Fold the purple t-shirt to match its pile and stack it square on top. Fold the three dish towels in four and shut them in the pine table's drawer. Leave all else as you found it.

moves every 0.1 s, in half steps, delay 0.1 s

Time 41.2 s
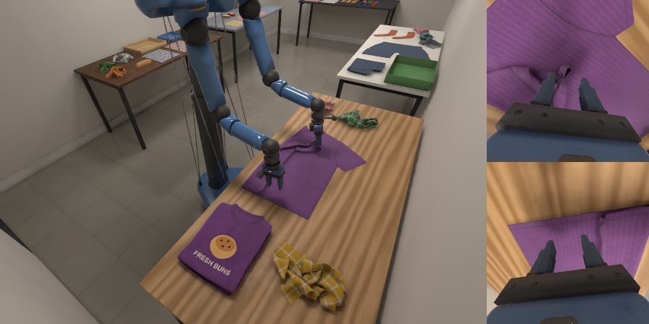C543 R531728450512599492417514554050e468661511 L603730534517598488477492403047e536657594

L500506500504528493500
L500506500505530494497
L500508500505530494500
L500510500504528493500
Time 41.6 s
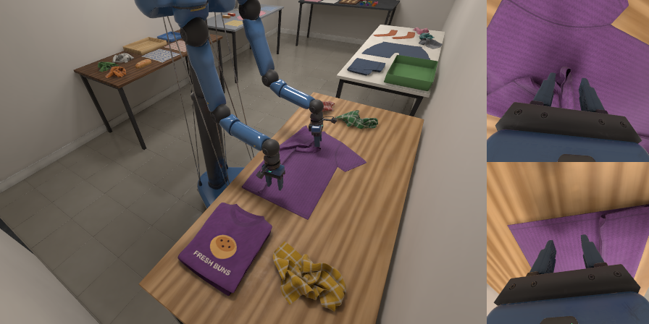C543 R531728450512599492417514554050e468661511 L603732534519597487455497411047e535657595

L500512500504524493500
L500518500502514496500
L503526499
L505536498500500500500
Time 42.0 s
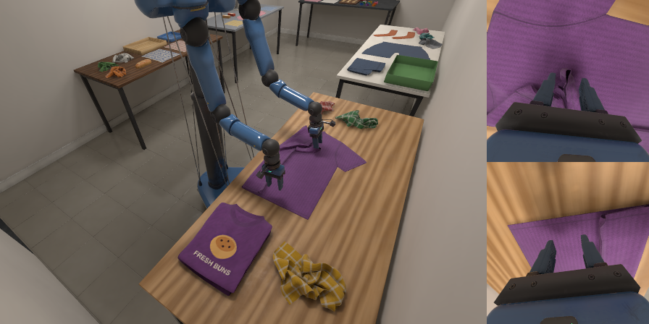C543 R531728450512599492417514554050e468661511 L603736534520597487445500417047e536657594

L506540496
L504532497
L501522498
L500510500
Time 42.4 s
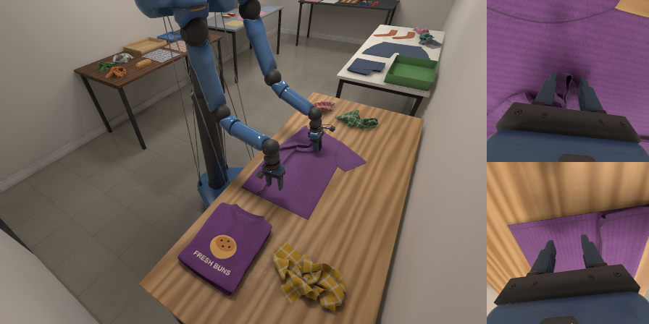C543 R531728450512599492417514554050e468661511 L604743533520597487445500416044e538655592

L500502500
hold
hold
L500500500500500500486
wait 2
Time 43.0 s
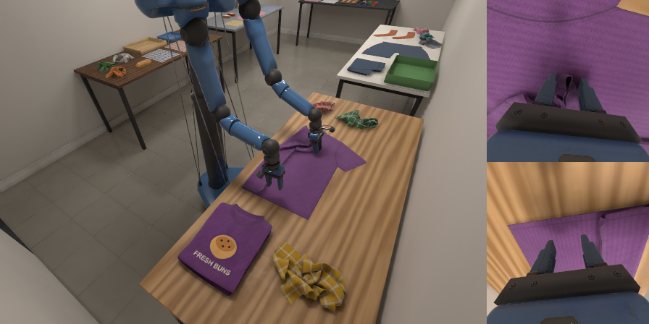C543 R531728450512599492417514554050e468661511 L604744533520597487445500416044e539654591

hold
hold
hold
L500498500500500500490
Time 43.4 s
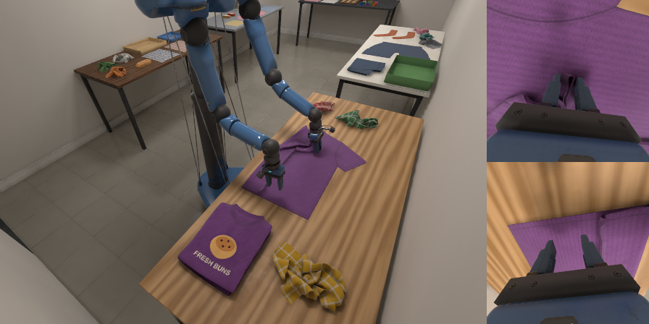C543 R531728450512599492417514554050e468661511 L604744533520597487445500416030e539654591

L500498500500500500490
L499500502500500500493
hold
hold
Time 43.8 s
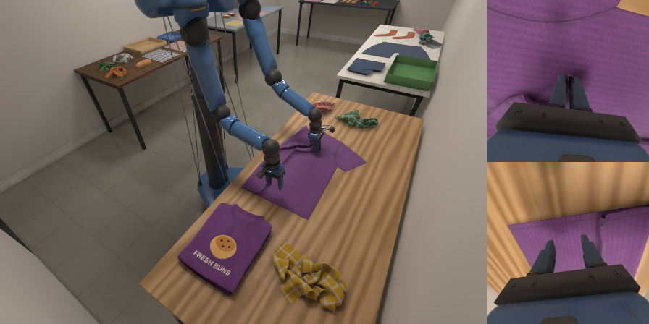C543 R531728450512599492417514554050e468661511 L604744533520597487445500416013e539654591

hold
L500500500500500500494
L500500500500500500494
hold
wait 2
